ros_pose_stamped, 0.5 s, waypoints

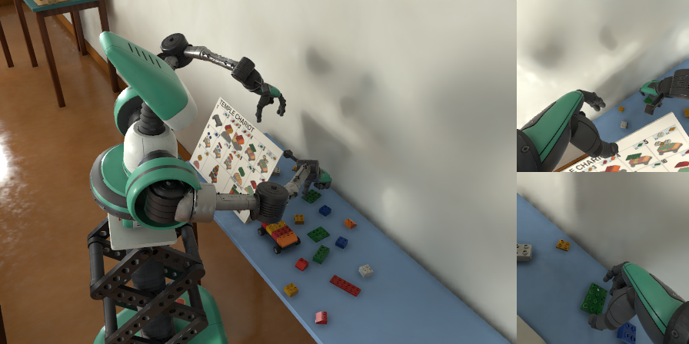R 608 108 38, -7 12 -99, 87 50 0, 48, tips 14 4 124, 15 90 124, 6 44 75, -10 40 66, -21 39 60. L 459 199 332, -1 0 -100, -95 -31 1, 73, tips 15 -3 124, 24 -91 125, 7 -91 125, -10 -41 66, -22 -40 59. Base. Camera -26 -1215 1285, 24 74 -63, 96 -28 3
right_pose: {position: {x: 0.6084, y: 0.1081, z: 0.0383}, orientation: {x: -0.498, y: -0.864, z: -0.036, w: 0.062}}
right_gripper: {position: 0.0475}
right_thumb: {thumb_x: 0.0143, thumb_y: 0.0042, thumb_z: 0.1237}
right_index: {index_x: 0.0146, index_y: 0.0896, index_z: 0.1244}
right_middle: {middle_x: 0.0061, middle_y: 0.0438, middle_z: 0.0745}
right_ring: {ring_x: -0.0095, ring_y: 0.0400, ring_z: 0.0663}
right_little: {little_x: -0.0213, little_y: 0.0390, little_z: 0.0597}
left_pose: {position: {x: 0.4592, y: 0.1992, z: 0.3323}, orientation: {x: 0.810, y: -0.586, z: -0.005, w: 0.003}}
left_gripper: {position: 0.0730}
left_thumb: {thumb_x: 0.0153, thumb_y: -0.0027, thumb_z: 0.1242}
left_index: {index_x: 0.0238, index_y: -0.0907, index_z: 0.1254}
left_middle: {middle_x: 0.0068, middle_y: -0.0907, middle_z: 0.1249}
left_ring: {ring_x: -0.0096, ring_y: -0.0407, ring_z: 0.0657}
left_little: {little_x: -0.0217, little_y: -0.0395, little_z: 0.0591}
base: {forward: 0.0000, left: 0.0000, turn_left: 0.000}

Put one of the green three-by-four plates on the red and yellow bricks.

right_pose: {position: {x: 0.6092, y: 0.1085, z: 0.0063}, orientation: {x: -0.499, y: -0.864, z: -0.037, w: 0.061}}
right_gripper: {position: 0.0476}
right_thumb: {thumb_x: 0.0138, thumb_y: 0.0046, thumb_z: 0.1238}
right_index: {index_x: 0.0145, index_y: 0.0896, index_z: 0.1244}
right_middle: {middle_x: 0.0061, middle_y: 0.0433, middle_z: 0.0744}
right_ring: {ring_x: -0.0101, ring_y: 0.0400, ring_z: 0.0664}
right_little: {little_x: -0.0210, little_y: 0.0393, little_z: 0.0599}
left_pose: {position: {x: 0.4590, y: 0.1993, z: 0.3325}, orientation: {x: 0.810, y: -0.586, z: -0.005, w: 0.003}}
left_gripper: {position: 0.0739}
left_thumb: {thumb_x: 0.0153, thumb_y: -0.0026, thumb_z: 0.1243}
left_index: {index_x: 0.0238, index_y: -0.0909, index_z: 0.1254}
left_middle: {middle_x: 0.0067, middle_y: -0.0909, middle_z: 0.1249}
left_ring: {ring_x: -0.0096, ring_y: -0.0408, ring_z: 0.0653}
left_little: {little_x: -0.0214, little_y: -0.0395, little_z: 0.0585}
base: {forward: -0.0001, left: 0.0000, turn_left: 0.000}
